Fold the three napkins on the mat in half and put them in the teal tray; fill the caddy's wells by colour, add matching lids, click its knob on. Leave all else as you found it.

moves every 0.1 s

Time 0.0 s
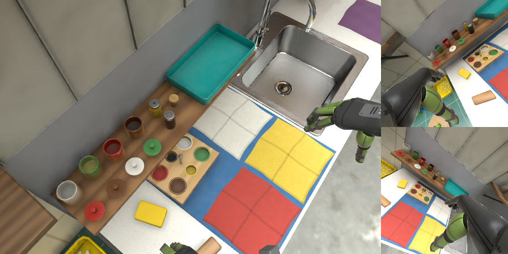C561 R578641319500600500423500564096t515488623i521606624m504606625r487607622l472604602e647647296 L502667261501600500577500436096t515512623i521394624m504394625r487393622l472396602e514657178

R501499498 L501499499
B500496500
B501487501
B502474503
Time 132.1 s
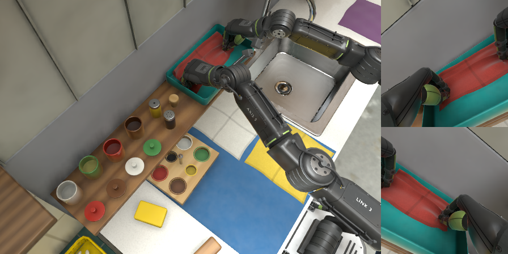C561 R535693437475596507423476559000t514547624i522552626m504546625r487547621l472549610e637668394 L507694401487597522577524441000t515457624i522448626m504450625r487450622l473448609e573665311

Lt502487495i499508497m501507498
R503501498 L502501498501500500500t503480491i499512495m501509497l499503500
hold
hold
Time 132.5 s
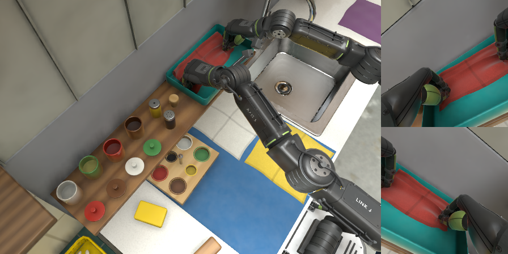C561 R535693437475596507423476559000t514547624i522552626m504546625r487547621l472549610e637669395 L506694401487596523577525441000t515454623i523448626m504453626r487454622l473451609e573665311

hold
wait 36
R503499498 L503499497
R504497497 L504496497
R504494497 L504494496
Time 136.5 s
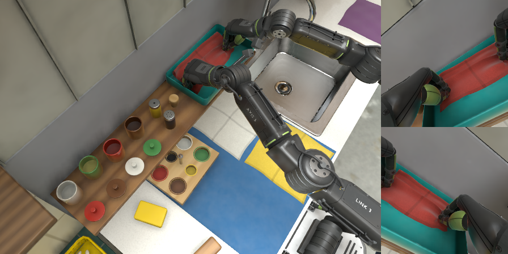C561 R535692436475597507423476559000t514547624i522552626m504547625r487547621l472549610e637668395 L507693400487596523577524441000t515454623i523448626m504454626r487454622l473451609e573664310

R505491497 L505491496
R506490496 L505490495
R507491496 L506491496
R506493496 L505493497t501493498i498506498m500499498r500496500l500497500
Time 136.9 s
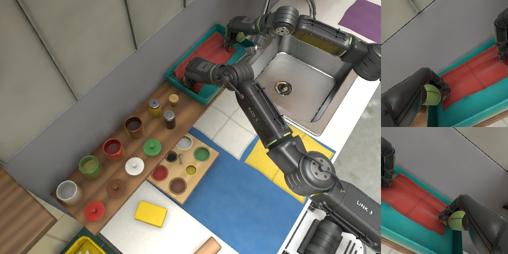C561 R536689436475596507423476559000t514547624i522552626m504547625r487547621l472549610e639667397 L508690399487596523577525441000t515454623i523448626m504454626r487454622l472451609e572662308

R504495497 L504494498t500498499i498503499m500498499l500496500
R503497498t501498500i499497499m500502500r500502500l500501500 Lt499501500i499501500m499497500
R503498498t501497500i499498499m500504500r500504500l501504500 L503498498i499502499
Lt500499499i500503499
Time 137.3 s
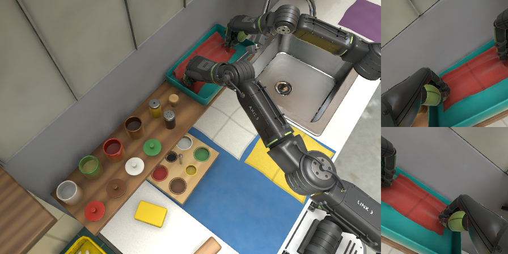C561 R536688436475597507423476559000t515544624i522553626m504548625r487549621l473551610e639667397 L508689400487596523577524441000t515457624i522447626m503450625r487450622l473447609e572662308

Rt500501499i499497499m500502500 Lt500498499
Rt500502499 Lt500497499m501501499
Rt500503499 Li499503499
R504500498 L503500497
hold
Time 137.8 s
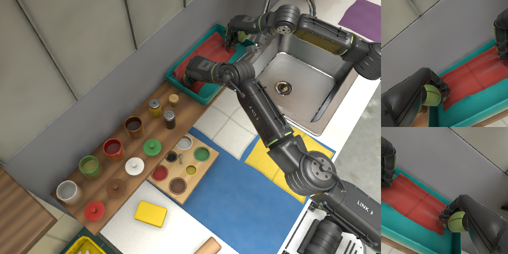C561 R536688435475596507423476559000t514544624i521552626m504550625r487551621l473553610e639667397 L508689399487596523577524441000t515457624i522447626m504450625r487450622l473447609e572662308

hold
hold
hold
Ri500497499
Rt500502499
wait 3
Rt500503499
Rm500499500
hold
hold
Rt500502499
Ri500498499
hold
Rt500503499
